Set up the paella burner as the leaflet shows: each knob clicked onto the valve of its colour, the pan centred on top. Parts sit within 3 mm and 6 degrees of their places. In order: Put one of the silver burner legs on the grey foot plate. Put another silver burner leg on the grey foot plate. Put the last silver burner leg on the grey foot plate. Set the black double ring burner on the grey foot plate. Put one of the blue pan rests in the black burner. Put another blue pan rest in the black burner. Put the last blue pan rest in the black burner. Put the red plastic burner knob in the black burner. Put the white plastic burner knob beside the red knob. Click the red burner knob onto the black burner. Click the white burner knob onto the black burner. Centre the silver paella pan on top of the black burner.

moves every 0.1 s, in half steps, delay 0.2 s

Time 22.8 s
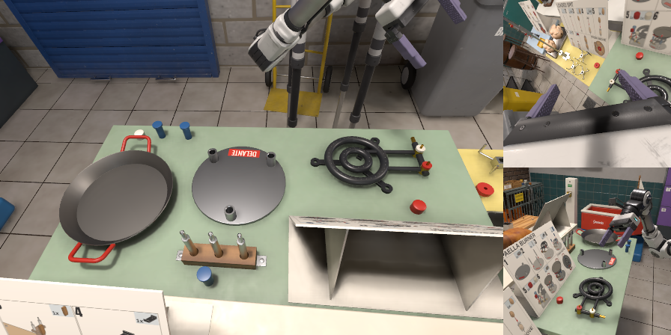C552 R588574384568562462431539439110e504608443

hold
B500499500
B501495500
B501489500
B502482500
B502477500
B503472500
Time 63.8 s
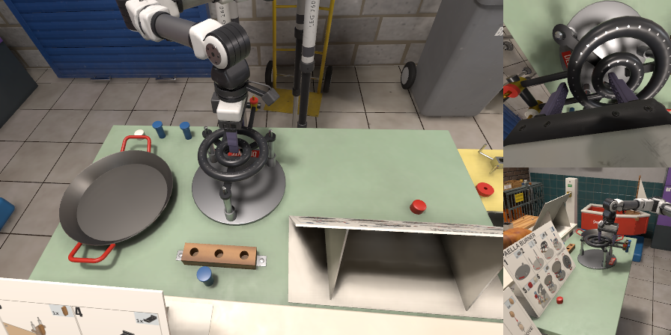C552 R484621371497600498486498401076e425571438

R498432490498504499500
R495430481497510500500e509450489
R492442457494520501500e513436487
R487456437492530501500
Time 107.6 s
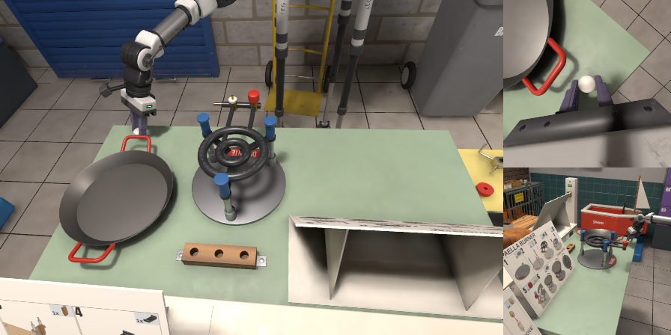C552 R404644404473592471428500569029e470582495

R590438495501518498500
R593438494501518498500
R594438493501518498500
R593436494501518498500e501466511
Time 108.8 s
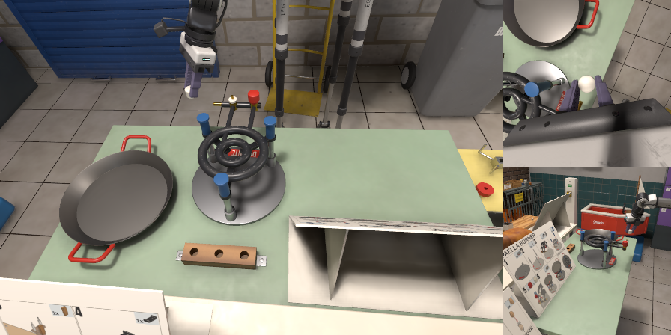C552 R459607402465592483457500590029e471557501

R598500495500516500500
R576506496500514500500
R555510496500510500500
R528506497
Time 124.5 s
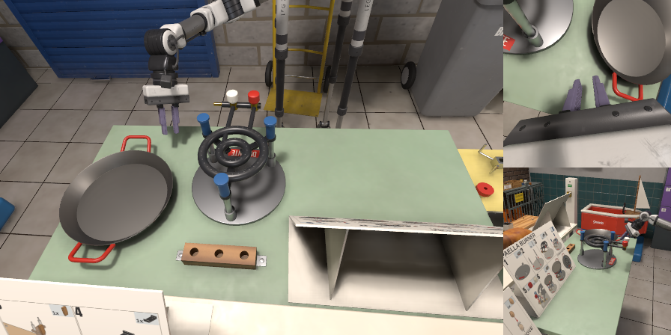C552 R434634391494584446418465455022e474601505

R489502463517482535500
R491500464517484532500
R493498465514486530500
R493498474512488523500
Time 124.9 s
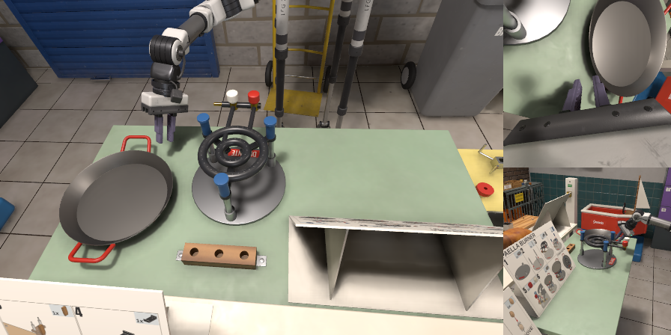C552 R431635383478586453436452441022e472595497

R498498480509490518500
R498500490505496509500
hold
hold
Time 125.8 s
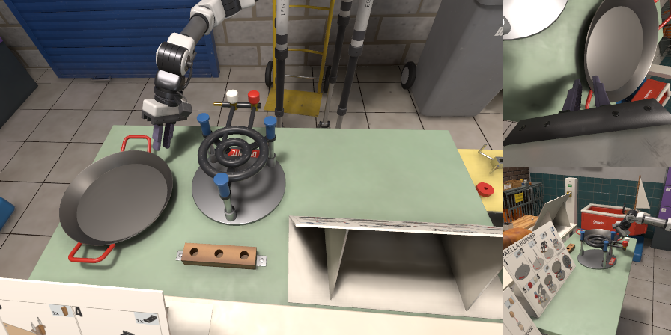C552 R430635378468585458448447432022e472590490

R483544480
R486538483
R487530484
R492520491
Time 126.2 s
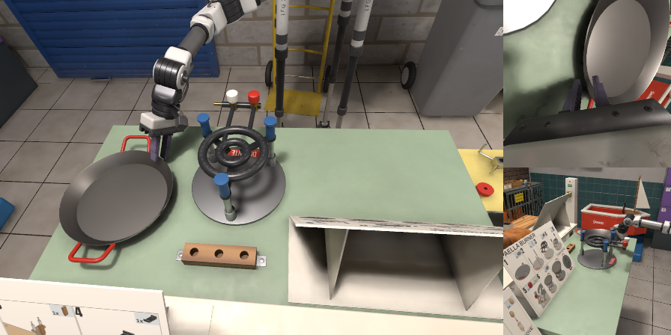C552 R426643374468585458448448432022e474593485

hold
hold
R500498500500500500478
hold
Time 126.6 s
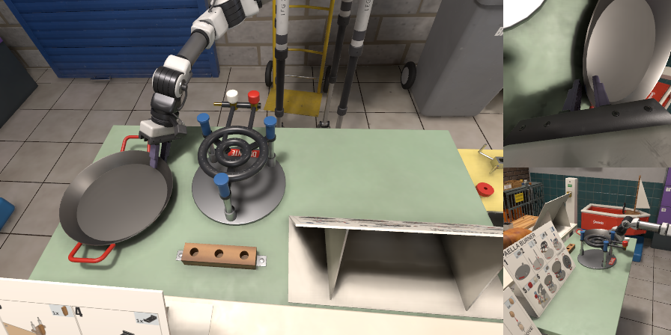C552 R425647373468585458448448433022e475594482

hold
hold
hold
hold
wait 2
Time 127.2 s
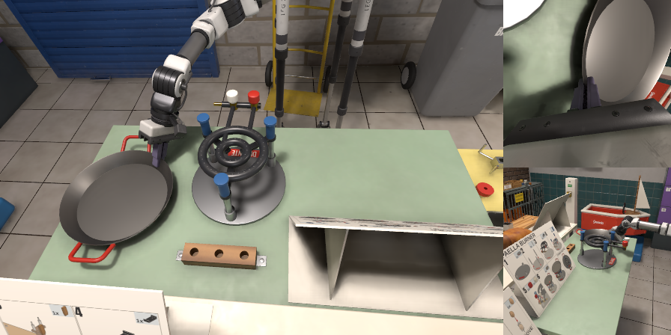C552 R425646372468585458448448433003e475594482

R502480501
R504458501
R513428500
R524408499e489470517
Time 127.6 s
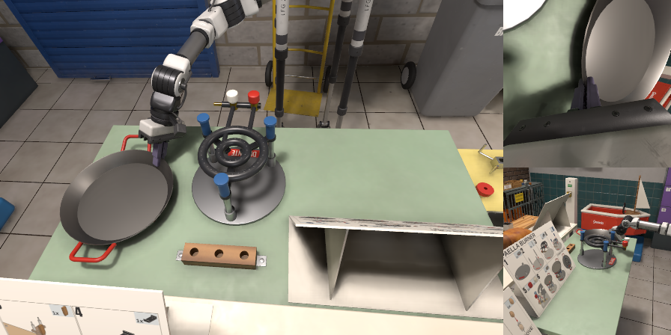C552 R425645373469586459447449432003e475594482

R537394502495500503500e488468524
R543392502495502503500
R547392503
R551396504493502505500
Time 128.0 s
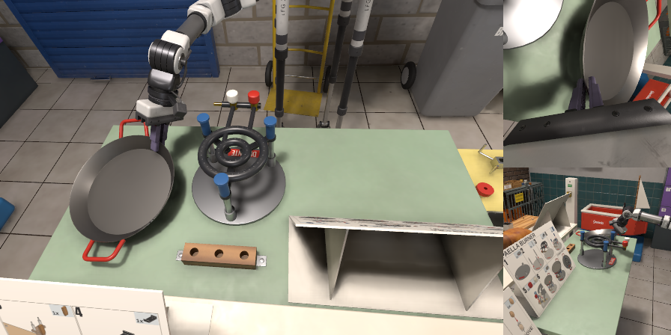C552 R431628373470587461447450432009e473587483

R560402506
R573412506495502503500
R585426508
R595442508495502503500
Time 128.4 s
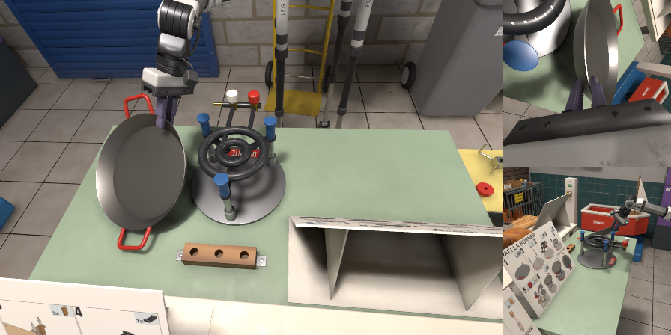C552 R442609375469586461446450433014e471578486

R603464510496502502500
R608486511497502500500
R586502509
R545504506e501508496
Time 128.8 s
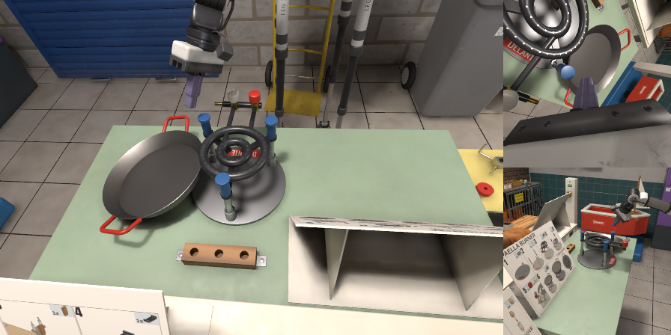C552 R462599377467585460445448435000e471572488

R512502502
hold
hold
R500500500
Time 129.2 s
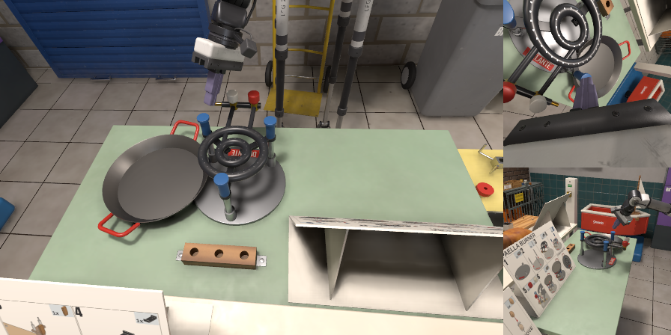C552 R470599378466585459445447435000e471573487

hold
hold
hold
hold
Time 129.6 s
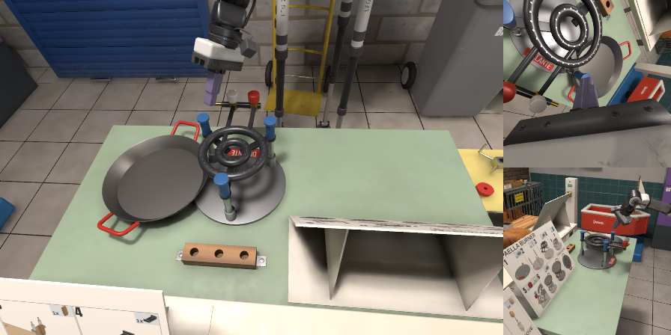C552 R470599378467585459445447435000e471573487

hold
hold
R486498507501494498500
R469498513503486500500
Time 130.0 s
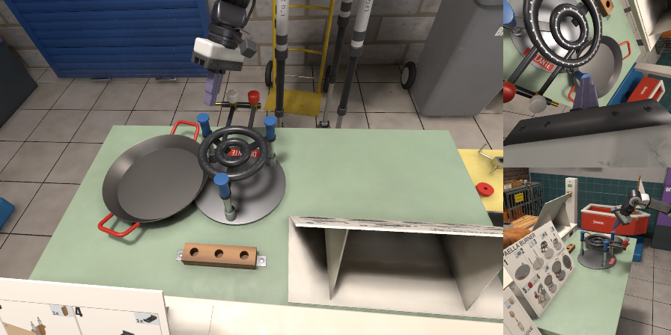C552 R470599378467585459445447435000e471573487

R448500522504478498500
R440506525505472497522
R433516527504470495500
R433528527504468495500
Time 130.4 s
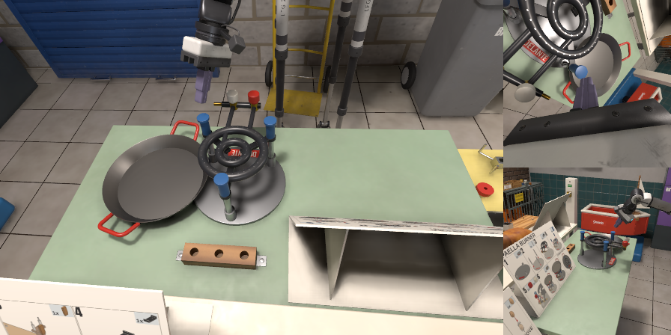C552 R463599381472586458452449428000e470573491

R436540527504466495500
R439550527503464497500
R440556525500466497500
R441558527500466497500
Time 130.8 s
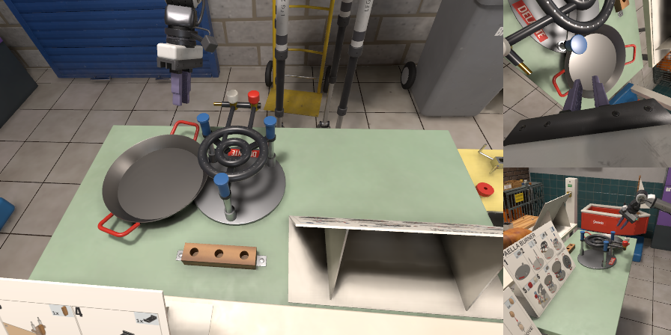C552 R450605386485588455468453418022e470577498

R440558525497466497500
R440558525497466497500
R441560524496466499500
R444558524496466499500
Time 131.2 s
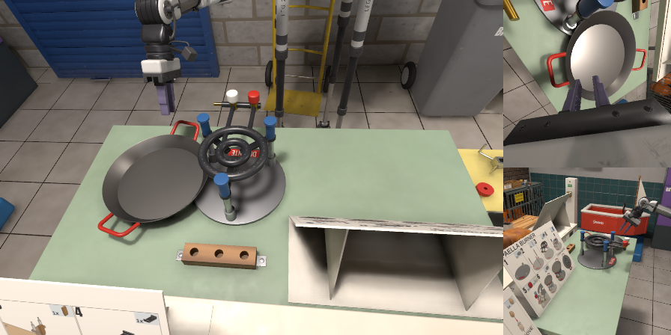C552 R437617391497588452488452413022e470585502

R445556525496468499500
R448548522494470501500
R459538518494476501500
R471528513497484500500
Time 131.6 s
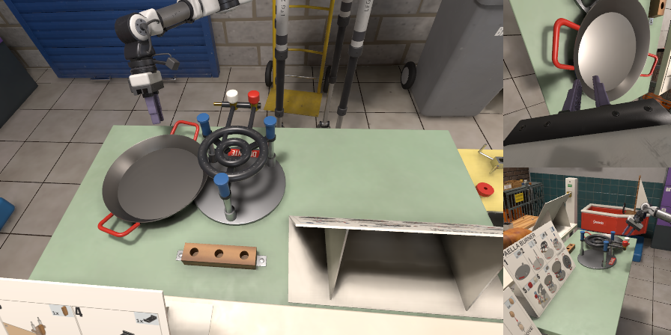C552 R426628396510586450507450414022e471590499

R486514507497492500500
hold
R499500502500500500500
hold
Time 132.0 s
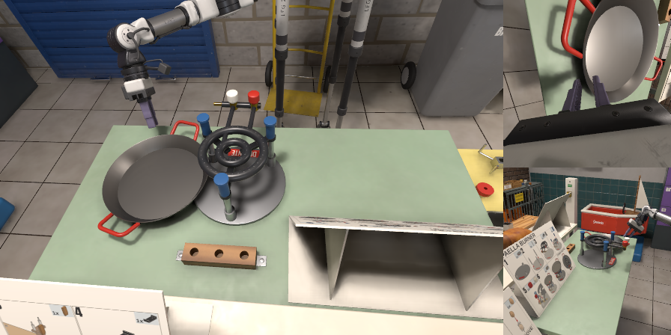C552 R421633398515585449515447417022e472592495

hold
hold
R499514492500500500493
R498530483
R502544476
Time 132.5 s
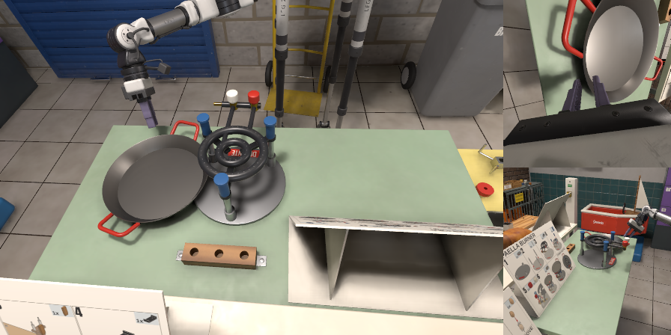C552 R421633398515585449515447416022e472592495

R506546474
R506542477
R507534480
R504530483
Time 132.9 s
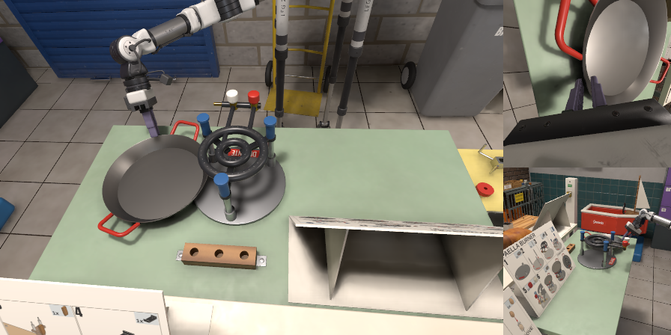C552 R421640394515585449515447416015e473594491

R506526484
R503516490
hold
hold
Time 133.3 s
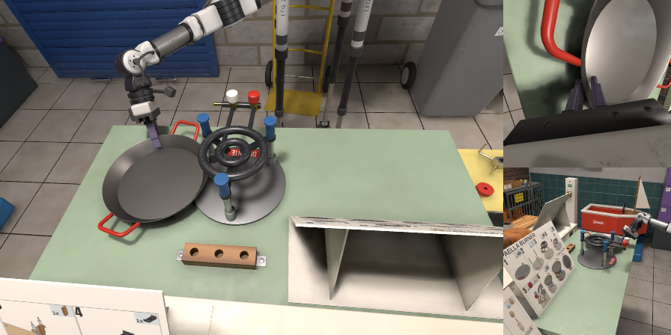C552 R422647390515585449515447416015e474596487

R499500502500500500485
hold
R500500500
hold
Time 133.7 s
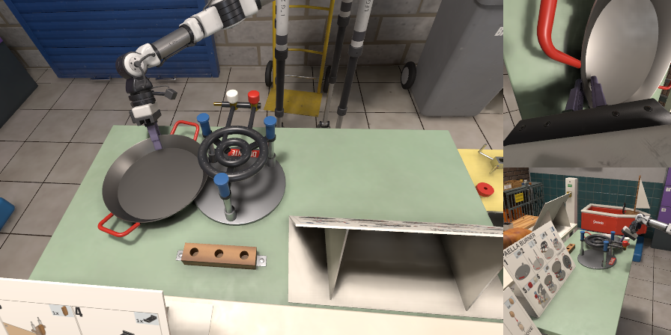C552 R422648390515585449515447416015e474597486

hold
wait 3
R498492499e501488496
R494484498
R490478497
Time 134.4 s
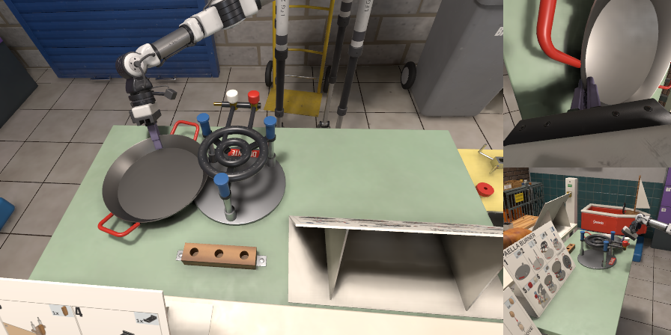C552 R422648390515585449515447416003e474597486

R487478494496500502500
R484476494
R487478494
R491478498488500498500
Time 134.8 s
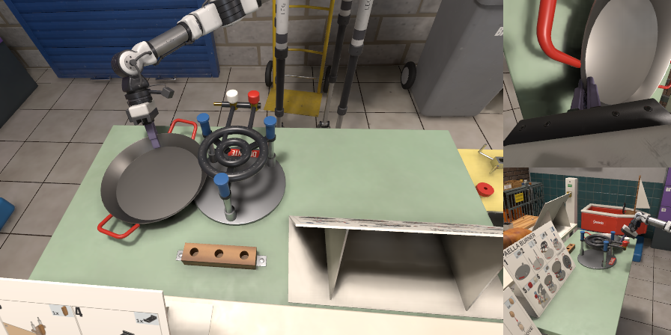C552 R421646389515587452516450415003e475593483

R497486500
R500490500488500498500
hold
R500494500
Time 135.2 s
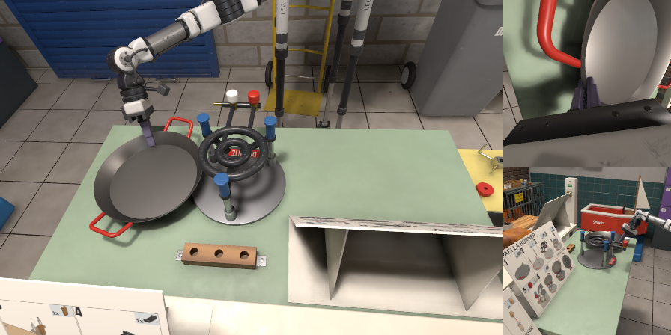C552 R419643389514586451516449415003e475591482

hold
R500494500491500498500
R497486503
R491472511
R486456517
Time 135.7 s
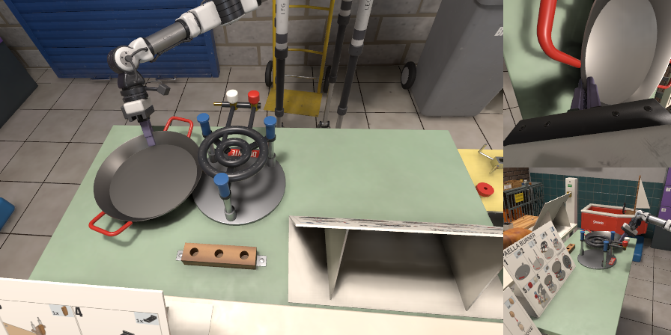C552 R419643389515585450516448416003e475592482

R482444522
R481438523
R482432522
R485430518
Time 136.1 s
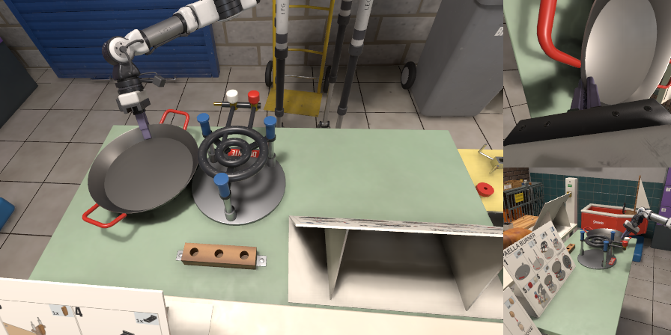C552 R417637392515585450516448416003e473589484

R488426514
R491424511
R496422507493498499500
R499420504
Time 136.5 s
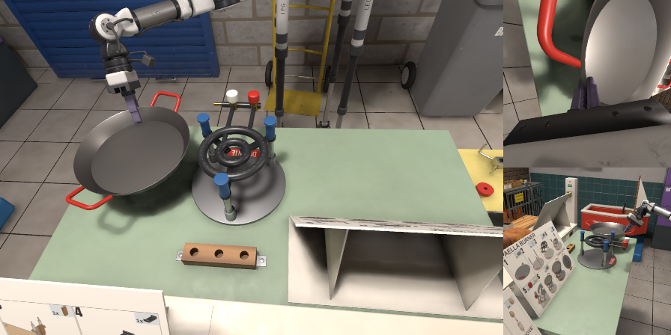C552 R413624396515585450516448416003e472582485

R504422501
R514424499491496498500
R528428495491494498500
R547442490493492499500
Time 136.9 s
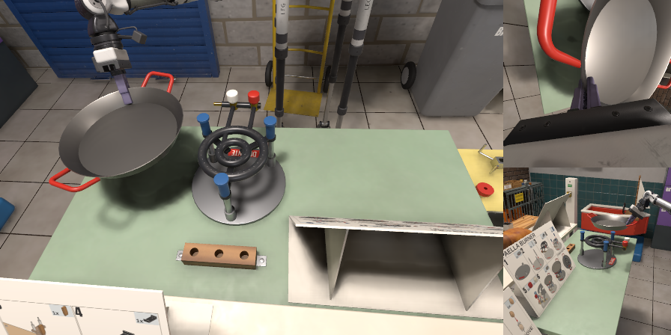C552 R413609397515585450517448416003e471574485

R564458486493492499500
R579476483493490499500
R585488479493488499500
R586494478493488499500
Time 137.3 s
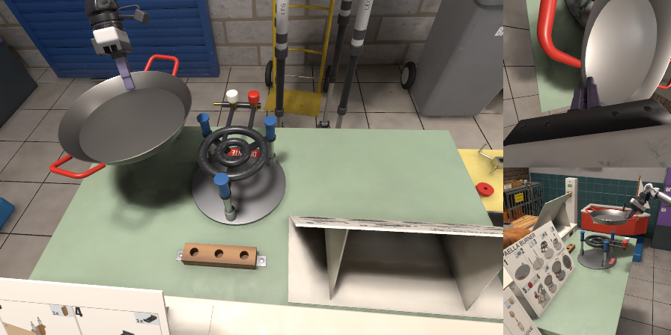C552 R422598395517585450521448417003e470572490

R588496479491488498500
R588496479491490498500
R586498481491490498500
R583502481491490498500
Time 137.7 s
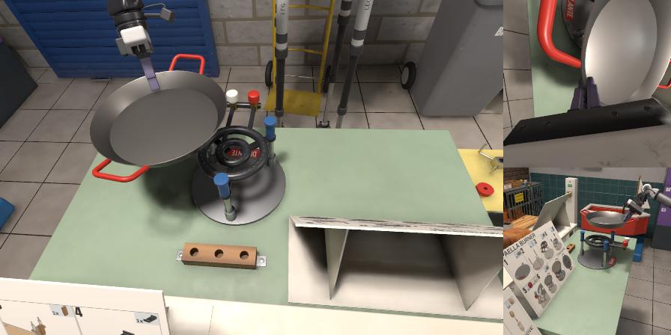C552 R441598391520585451529448420003e470576496

R581506481491490498500
R574508483494492498500
R565508484494494498500
R554506488
